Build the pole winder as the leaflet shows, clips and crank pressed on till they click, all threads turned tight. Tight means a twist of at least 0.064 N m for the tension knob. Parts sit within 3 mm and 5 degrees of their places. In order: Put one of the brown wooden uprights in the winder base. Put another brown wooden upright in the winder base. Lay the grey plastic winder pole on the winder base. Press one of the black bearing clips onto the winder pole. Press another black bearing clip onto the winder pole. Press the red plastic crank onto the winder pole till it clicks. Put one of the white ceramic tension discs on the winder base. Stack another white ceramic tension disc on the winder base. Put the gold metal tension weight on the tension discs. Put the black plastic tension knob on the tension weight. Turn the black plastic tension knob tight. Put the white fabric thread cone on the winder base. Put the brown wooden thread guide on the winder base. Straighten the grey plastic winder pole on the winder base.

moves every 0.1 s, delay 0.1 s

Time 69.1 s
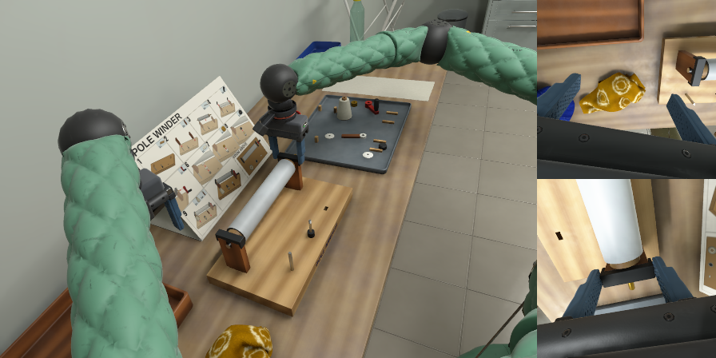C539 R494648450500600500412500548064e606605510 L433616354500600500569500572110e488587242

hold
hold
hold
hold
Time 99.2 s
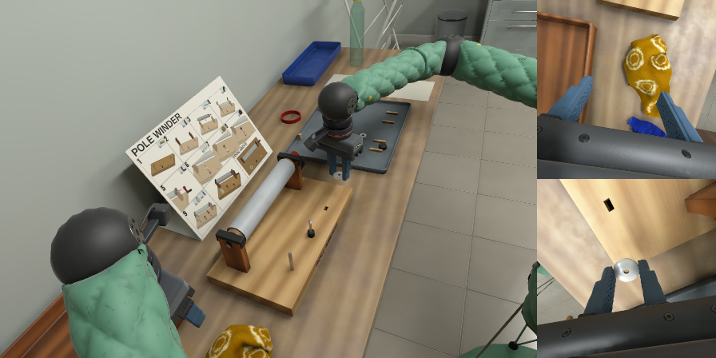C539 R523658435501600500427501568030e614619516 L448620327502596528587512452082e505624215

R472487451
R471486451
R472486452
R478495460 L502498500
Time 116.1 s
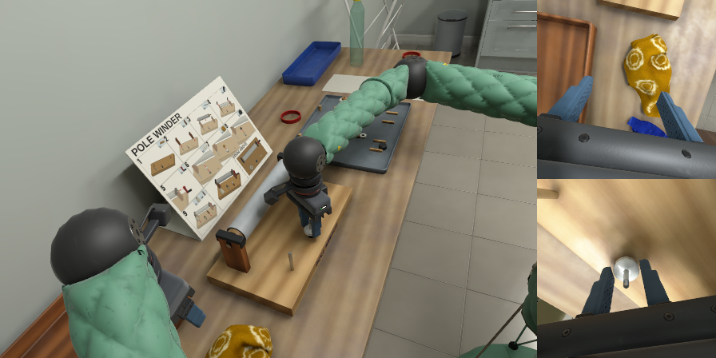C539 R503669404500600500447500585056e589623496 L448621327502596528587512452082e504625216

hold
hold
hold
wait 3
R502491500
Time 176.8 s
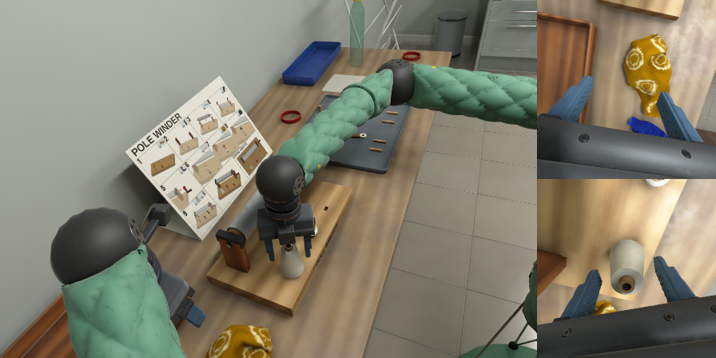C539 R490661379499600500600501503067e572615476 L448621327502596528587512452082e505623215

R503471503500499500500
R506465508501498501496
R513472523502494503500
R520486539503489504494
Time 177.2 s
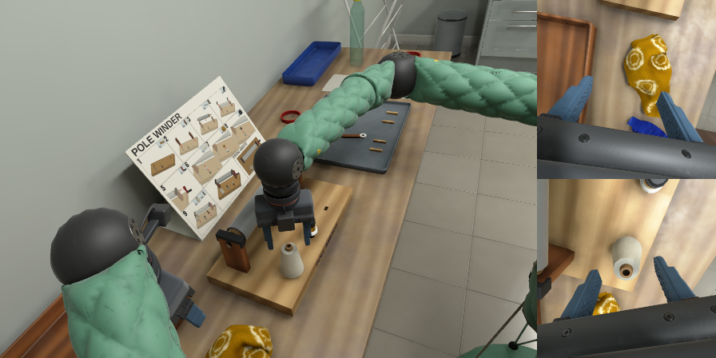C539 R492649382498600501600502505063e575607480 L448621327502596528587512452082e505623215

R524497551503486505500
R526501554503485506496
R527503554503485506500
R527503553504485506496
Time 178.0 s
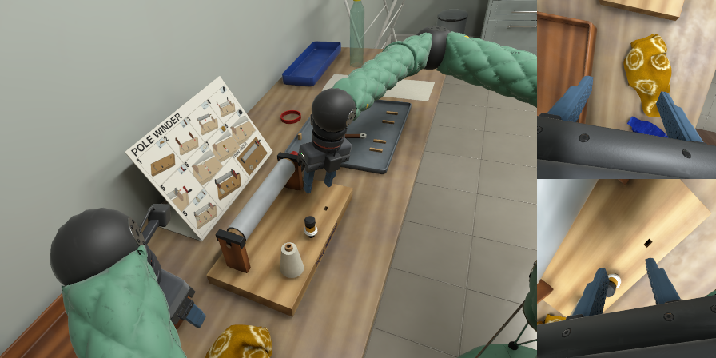C539 R513651426479597506586516548048e614610516 L448621327502596528587512452082e505623215

R527503554506485506500
R527503553506486506500
R526504552506486505500
R527504554506486505496e560506521
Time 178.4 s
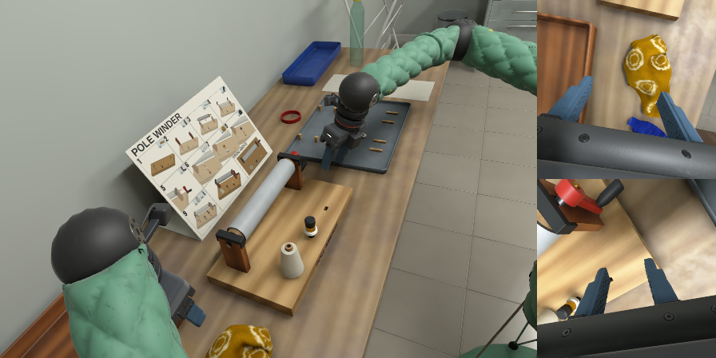C539 R525653450469595509572518567045e640614528 L448620327502596528587512452082e505623215

R527503554507486505500
R527502554507486505500
R527503554508486505500
R527503554508486506496e560507507
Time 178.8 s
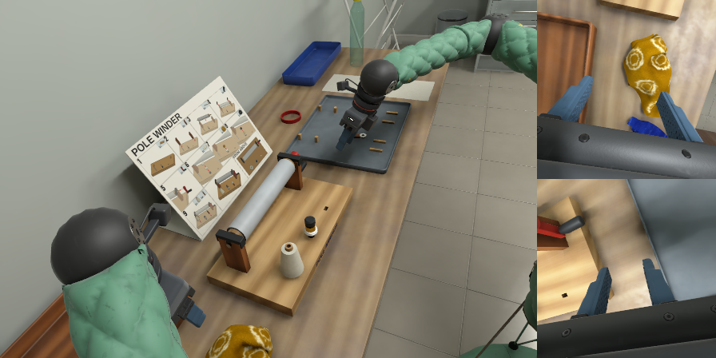C539 R536655473460591510555515582041e668617534 L448620327502596528587512452082e505624215

R527503555508486506500
R527503553508487505500
R527504553508487505500
R525505552508487505497e552507496
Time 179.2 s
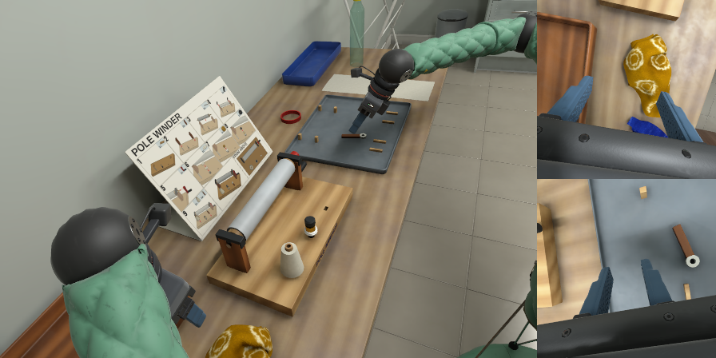C539 R548656495451586512536508593037e695620535 L448620327502596528587512452082e505624215

R520514544507489505500e541508495
R513523531505492504500e527510496
R506523518503495502500
R501518508
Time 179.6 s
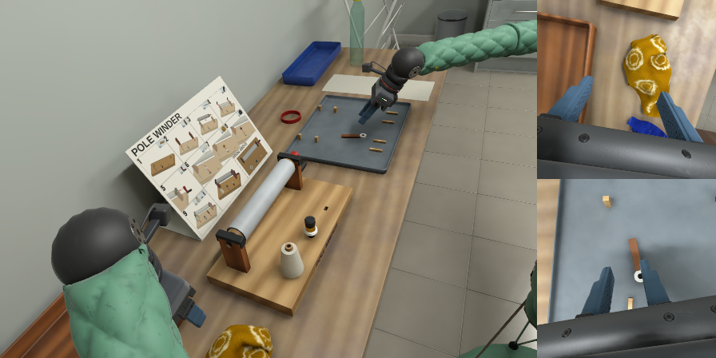C539 R555664512444582512521501598034e709623532 L448621327502596528587512453082e505624215

R500510501
hold
hold
hold
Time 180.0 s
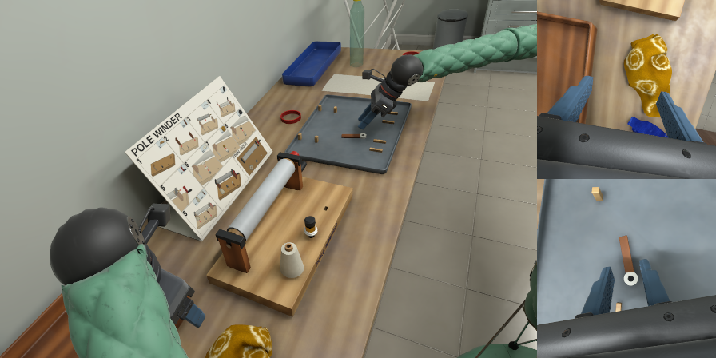C539 R555668513444582512520500598034e710624532 L448621327502596528587512452082e505624215

R499505501
R496511501
R496513500
R497513500
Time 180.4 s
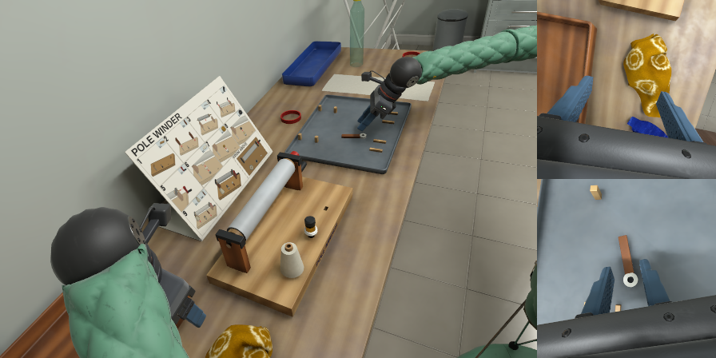C539 R553671513444582512520500598034e708626533 L448621327502596528587512452082e505624215

R498512501
R498511501
R498510501
R498507500
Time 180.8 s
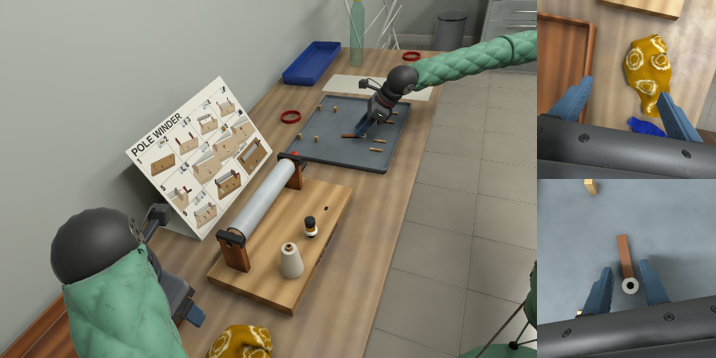C539 R552677514444582512520500598034e706628533 L448620327502596528587512452082e505624215

R500503500
R501500500
R501499500500500500466
hold
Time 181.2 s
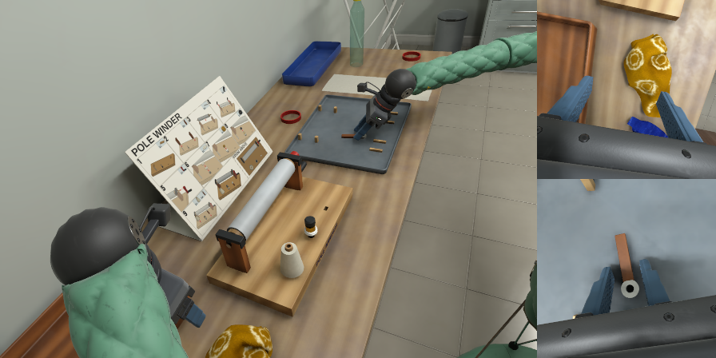C539 R551678514444582512521500598034e706629533 L448621327502596528587512452082e505624215

hold
hold
hold
hold
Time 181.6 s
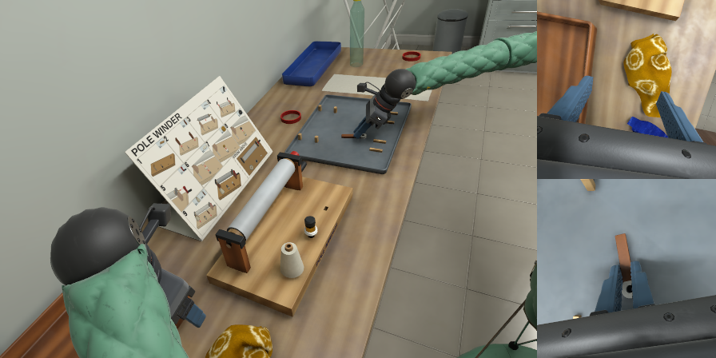C539 R551678514444582512521500598013e706629533 L448621327502596528587512452082e505624215

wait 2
R501491500
R501483498501499500500
R499477492505495500500e492488502
R495476484510489499500e486487503
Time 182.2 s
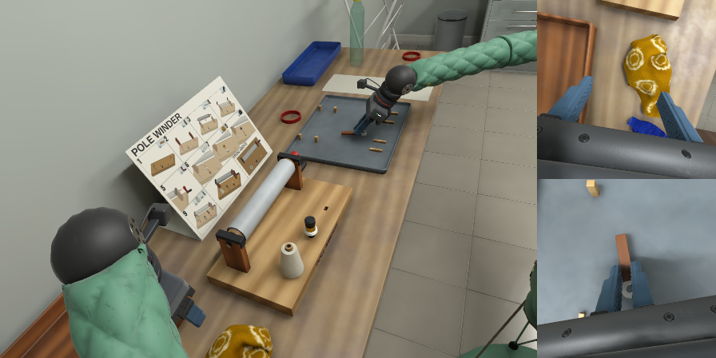C539 R551674513444582512519499598013e706628533 L448621327502596528587512452082e505624215

R491481475516482497500
R489488468521478496500
R488491465523476497500
R487492463523474497500e466490502
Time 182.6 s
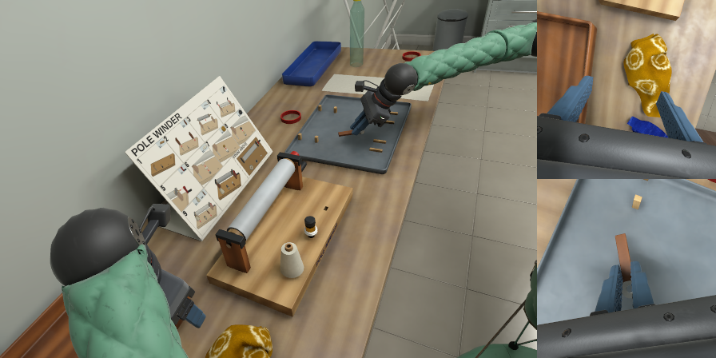C539 R545667500443580518486468594013e695622535 L448621327502596528587512452082e505624215

R488492464523475497500e466487502
R487491463524474496500e464486501
R487491463524474496500e462484499
R487492464523475495500 Le498496502
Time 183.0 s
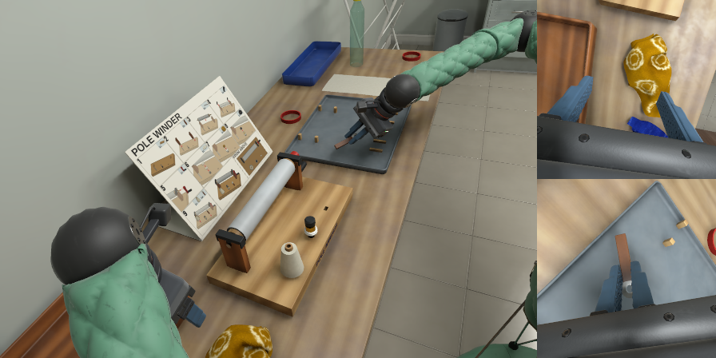C539 R539664484440576524452442565013e681615535 L448621327502596528587512452082e505624215

R487491463524476495500
R487490463525476495500
R488492464524477494500
R488491464524477493500
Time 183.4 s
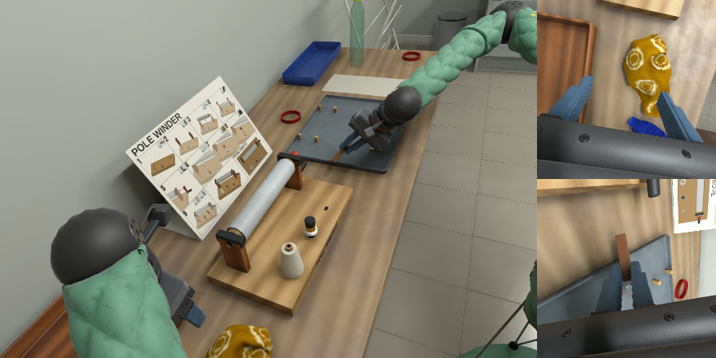C539 R533661468437572529430431520013e664606533 L448621327502596528587512452082e505624215

R487491463525477493500
R487491463526477493500e451468483
R488491463526478492500e450465479
R488490462527478492500e449463475
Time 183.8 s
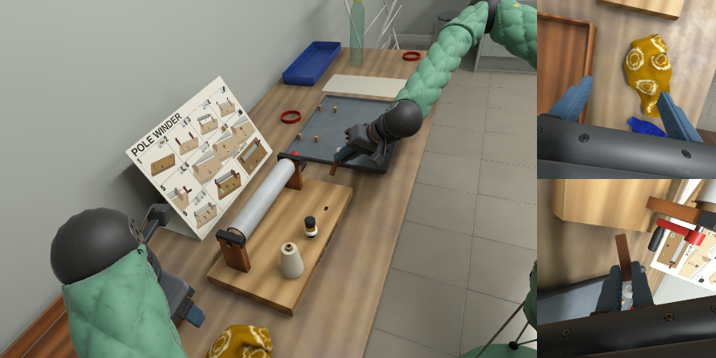C539 R526657452434568534424442469013e644592526 L448621327502596528587512452082e505623215

R488491464526479492500e452464472
R488491464526480492500e453463469
R487491464526480492500e454463465
R487492464525480492500e457464462
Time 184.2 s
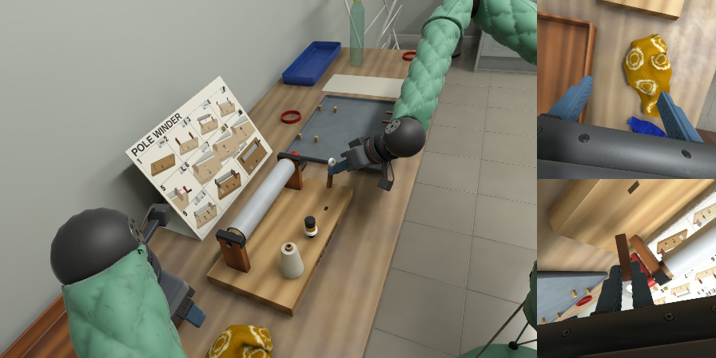C539 R520654437432562538435472430013e624575513 L448621327502596528587512452082e505623215

R489498467523481492500
R491506473519485494500
R495512485511491497500
R499514494504496499500
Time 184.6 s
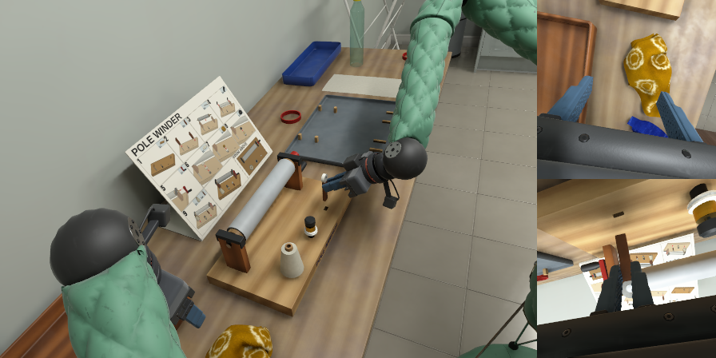C539 R516656425428558540451499413013e611566501 L448621327502596528587512452082e505623215

R502509500
R502502500500500500500
hold
hold
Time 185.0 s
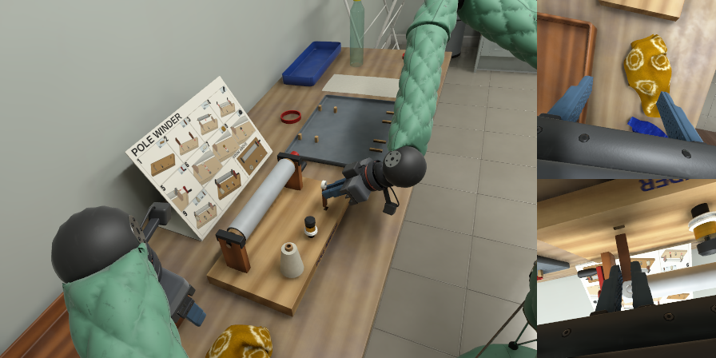C539 R516659425428558539452500412013e609568501 L448620327502596528587512452082e505623215

hold
hold
R501500501501500499500
R501500500502500496500
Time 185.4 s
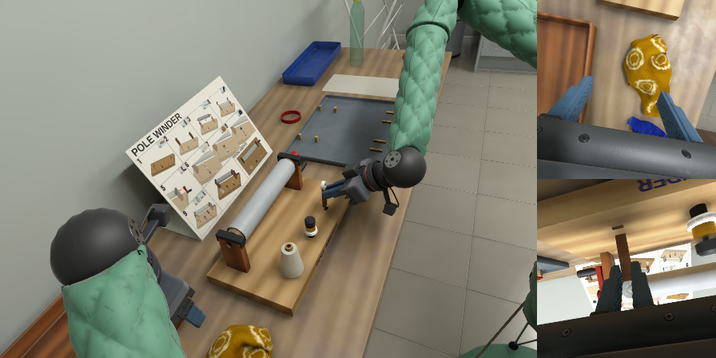C539 R515659425429558540452501412013e609567500 L448621327502596528587512452082e505623215

R500500499502500492500
R499501498503500490500
R499502499503500490500
R499502500502500492500
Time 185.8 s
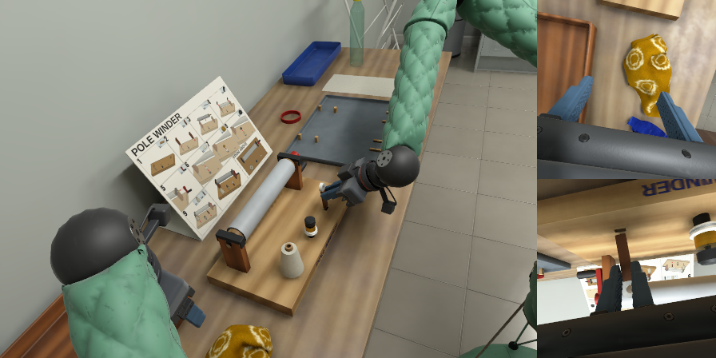C539 R515661425437565542453511412013e606564497 L448621327502596528587512452082e505623215

R500502500501500495500
R500502500501500498500
R500502499500500500500
R501501499499500503500
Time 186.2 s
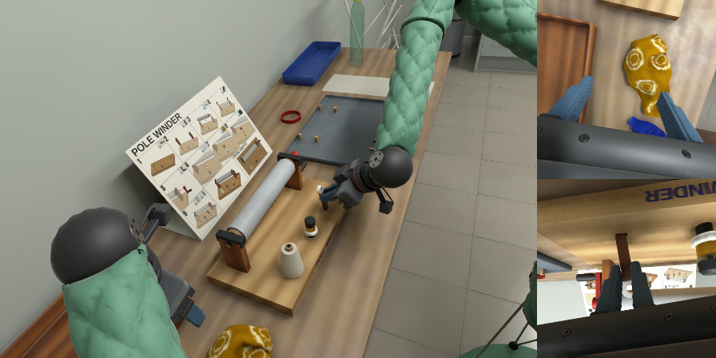C539 R514662425440568543454514413013e605563495 L448621327502596528587512452082e505623215

R503500500498500506500
R504500501498500507500
R504501502498500507500
R504501501498500507500
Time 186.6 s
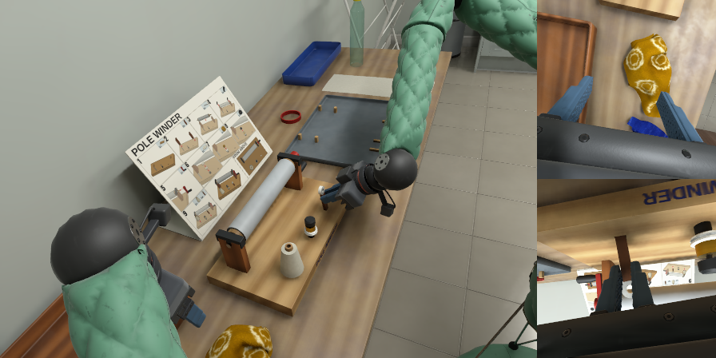C539 R515663425434563541453507412013e606567498 L448620327502596528587512452082e505623215

R504501501498500507500
R504500501498500507500e499509504
R504501501499500505500
R503503500
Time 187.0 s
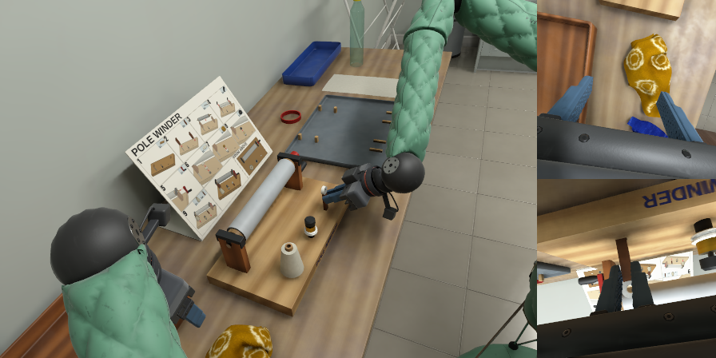C539 R516664425428558539452500412013e607569500 L448620327502596528587512452082e505623215

R502505500
R501504500500500500500
R501503501
R501503500
